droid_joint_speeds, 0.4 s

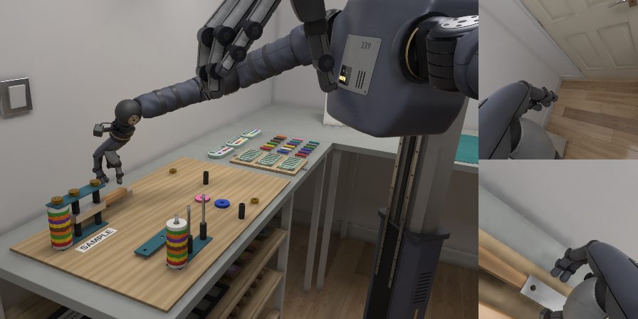R joints 54 40 -64 59 41 -65 68, 642 -399 934, -13 12 -98, 71 -68 -18, 43, tips 15 16 124, 23 73 125, 6 74 125, -10 40 66, -21 39 59. L joints 70 74 -30 107 79 -98 25, 480 414 1362, 0 0 -100, -100 0 0, 96, tips 15 12 123, 21 -106 124, 4 -106 125, -13 -107 122, -28 -104 102. Torso joints 870. Camera 623 767 1423, -29 -89 -35, -96 29 4

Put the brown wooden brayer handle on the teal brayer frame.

[-0.06, -0.09, 0.00, -0.18, -0.04, 0.14, -0.02, 0.57, 0.000, -0.003, 0.004, 0.000, 0.008, 0.004, 0.000, 0.010, 0.004, 0.000, 0.000, 0.003, -0.001, -0.001, 0.005, 0.00, 0.00, 0.00, 0.00, 0.00, 0.00, 0.00, 0.00, 0.000, 0.000, 0.000, 0.000, 0.000, 0.000, 0.000, 0.000, 0.000, 0.000, 0.000, 0.000, 0.000, 0.000, 0.000, 0.000]
